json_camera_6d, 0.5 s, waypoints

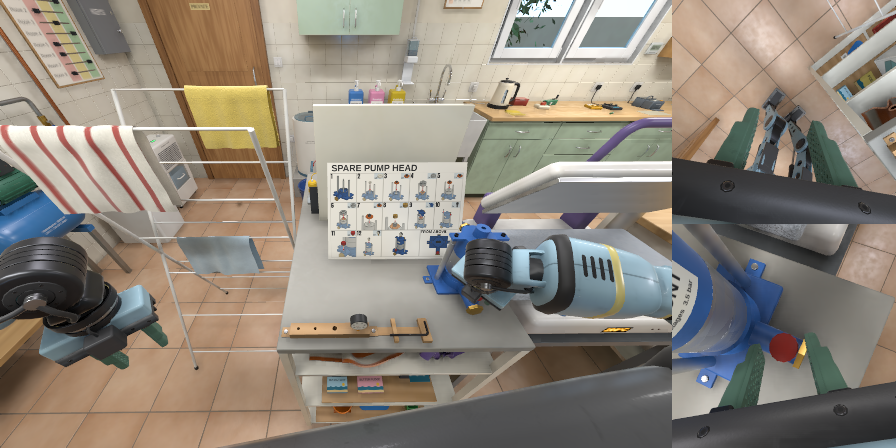R 349 169 563, 41 48 78, 58 52 -62, 40. L -338 219 401, 1 76 65, 80 -39 46, 48. Base. Head -8 40. Camera 566, 0 -77 -64
{"right": {"position": [0.349, 0.169, 0.563], "rotation": [0.704, -0.708, 0.062, 0.580, 0.522, -0.625], "gripper": 0.040}, "left": {"position": [-0.338, 0.219, 0.401], "rotation": [-0.603, -0.514, 0.610, 0.798, -0.394, 0.456], "gripper": 0.048}, "base": [0.000, 0.000, 0.000], "head": [-0.148, 0.699]}

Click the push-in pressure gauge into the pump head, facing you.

{"right": {"position": [0.280, 0.158, 0.543], "rotation": [0.204, -0.930, 0.304, 0.939, 0.099, -0.328], "gripper": 0.040}, "left": {"position": [-0.338, 0.219, 0.401], "rotation": [-0.602, -0.514, 0.610, 0.798, -0.395, 0.455], "gripper": 0.048}, "base": [0.000, 0.000, 0.000], "head": [-0.148, 0.699]}
